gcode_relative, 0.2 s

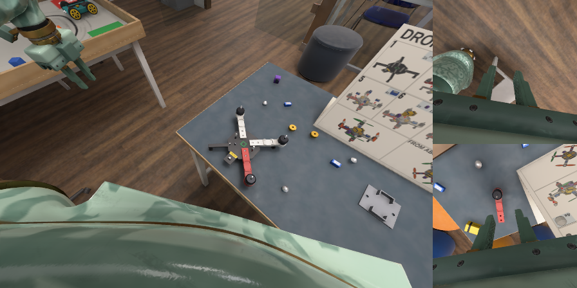R 356 -693 155, 0 2 -100, 67 74 1, 35. L 437 519 121, 0 0 -100, 100 3 0, 31. Base. Head 14 62. Camera 154 16 433, 46 12 -88, 25 -97 0

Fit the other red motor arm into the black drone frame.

T1 G91 G1 X-1.7 Y-22.7 Z-46.3 A0.0 B-0.5 C-4.7 S35.0
